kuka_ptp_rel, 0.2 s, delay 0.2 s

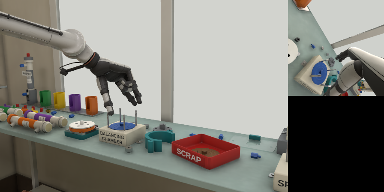R joints 34 -2 109 -15 30 -38, 546 -364 134, -2 -47 -88, 99 -13 5, 136, tips 22 -15 175, 33 147 178, 9 148 178, -14 57 94, -30 56 84. Torso joints 267. Camera -392 -882 375, 89 41 -19, 42 -91 -1

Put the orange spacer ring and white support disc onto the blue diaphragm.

PTP_REL {A1 -2.81, A2 -1.20, A3 0.33, A4 -10.95, A5 2.77, A6 15.66}
GRIP(121.2)
SET_thumb({thumb_x 0.0, thumb_y 5.4, thumb_z 0.8})
SET_index({index_x 0.1, index_y -10.1, index_z 0.7})
SET_middle({middle_x 0.0, middle_y -9.7, middle_z 0.0})
